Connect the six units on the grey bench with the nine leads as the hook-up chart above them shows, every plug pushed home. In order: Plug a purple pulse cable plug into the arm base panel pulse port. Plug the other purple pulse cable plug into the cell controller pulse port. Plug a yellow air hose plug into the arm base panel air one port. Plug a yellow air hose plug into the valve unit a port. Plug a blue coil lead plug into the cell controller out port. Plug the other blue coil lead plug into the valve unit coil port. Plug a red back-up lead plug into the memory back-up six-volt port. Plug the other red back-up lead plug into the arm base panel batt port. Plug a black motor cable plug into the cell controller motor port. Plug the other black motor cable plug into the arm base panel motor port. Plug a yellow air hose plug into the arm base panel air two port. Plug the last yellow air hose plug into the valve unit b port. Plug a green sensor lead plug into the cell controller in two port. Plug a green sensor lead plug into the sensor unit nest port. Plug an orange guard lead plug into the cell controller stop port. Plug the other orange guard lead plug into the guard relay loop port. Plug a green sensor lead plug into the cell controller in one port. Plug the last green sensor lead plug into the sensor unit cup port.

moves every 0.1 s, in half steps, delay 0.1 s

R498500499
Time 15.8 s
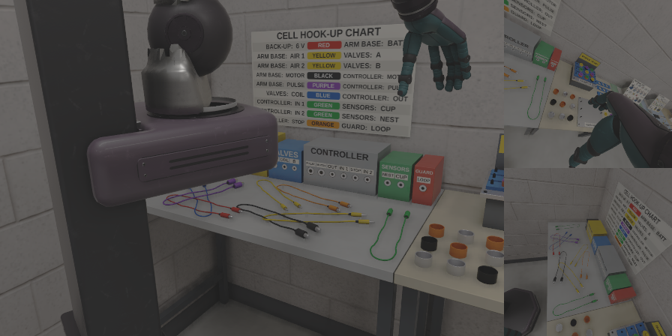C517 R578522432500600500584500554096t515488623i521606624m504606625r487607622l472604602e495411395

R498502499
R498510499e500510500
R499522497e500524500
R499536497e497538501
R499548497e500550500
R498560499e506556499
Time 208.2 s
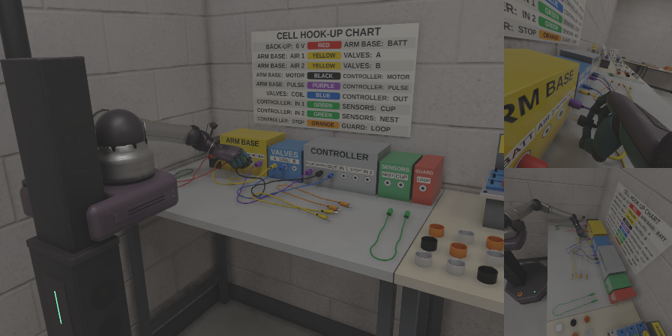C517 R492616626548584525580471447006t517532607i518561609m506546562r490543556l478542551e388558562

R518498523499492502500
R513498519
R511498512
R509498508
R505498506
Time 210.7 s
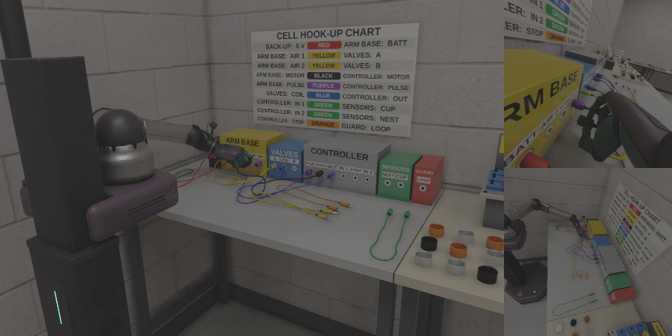C517 R492616626546585526582471451006t518532606i519561609m506546562r489544555l478542551e387557561

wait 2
R509502508505498496500
R515504520509496494500
R518504523509496494500
R515502517
R509500511
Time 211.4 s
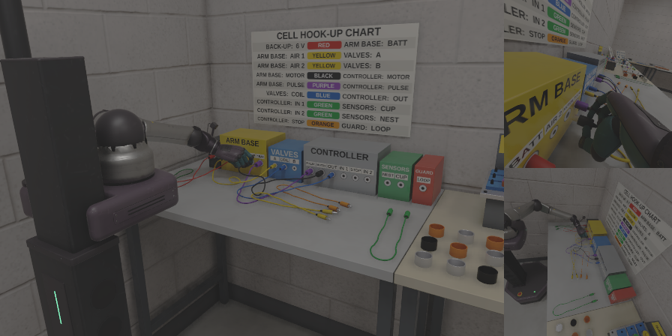C517 R494616629548583530582470451006t518532606i519561609m506546562r489544555l478542551e389559562

R507498507
R505498506
R505498506
R505498506t502510495i501489494
R505498506t503512494i502487493
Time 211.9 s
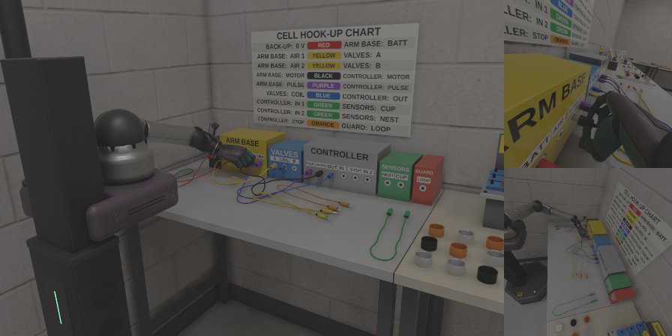C517 R495616631548582530582470451006t517532606i519561609m506546562r489544555l478542551e390560563

R505498506t503514493i503486492
Rt503516492i503484491
Rt504518491i503482489
Rt503519490i500480488
Ri501480487
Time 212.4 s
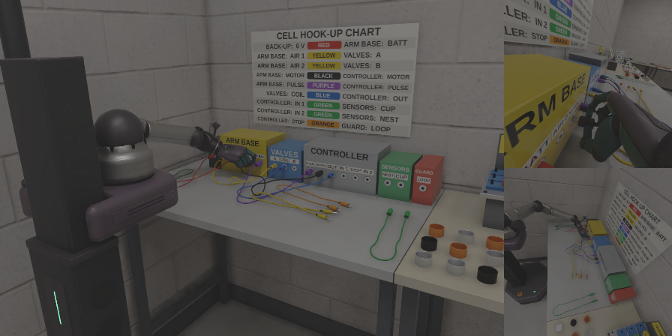C517 R495616631548582530582470451006t516533606i520561609m506546562r489544555l478542551e391560563

hold
hold
R496498492
R491498482
R484500474
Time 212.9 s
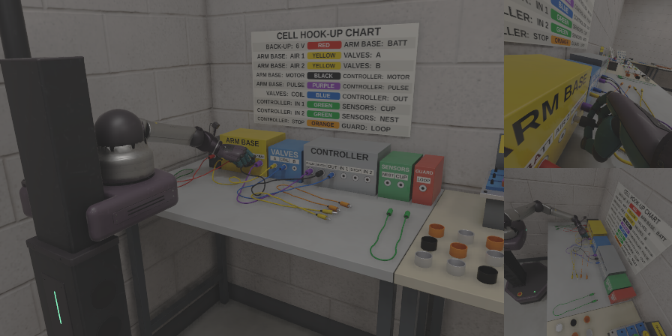C517 R495616631548582531582470451006t515533606i518561609m506546562r489544555l478542551e390560562

R483498469t504515492i504483490e469502488
Rt503511495i502488493
R493498485t503509496i502489494
hold
hold
